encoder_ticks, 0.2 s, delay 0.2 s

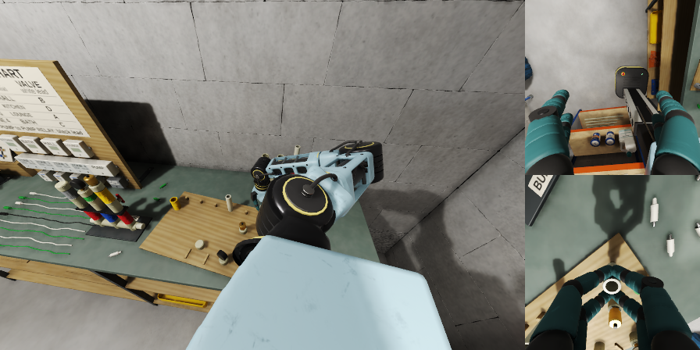R joints 103 127 -131 112 -111 66 30, 198 -532 89, 0 -1 -100, -80 60 0, 0, tips 19 -6 131, 19 5 131, -19 4 131, -19 -7 131. L joints 133 77 -96 134 -57 109 -28, 291 259 446, 0 0 -100, 0 -100 0, 112, tips 19 66 131, 19 -66 131, -19 -66 131, -19 66 131. Torso joints 828. Base. Head -74 43. Camera 74 -81 714, 20 -71 -68, -96 -27 0
3220,3494,559,3326,789,2794,2387,0,19,-6,131,19,5,131,-19,4,131,-19,-7,131,3564,2929,958,3572,1402,3286,1727,112,19,66,131,19,-66,131,-19,-66,131,-19,66,131,828,0,0,2048,1201,2535

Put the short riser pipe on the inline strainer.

3209,3516,611,3355,802,2839,2378,0,19,5,126,19,-12,122,-19,-13,122,-19,11,123,3564,2928,959,3571,1403,3287,1727,112,19,66,131,19,-66,131,-19,-66,131,-19,66,131,827,0,0,2048,1203,2535
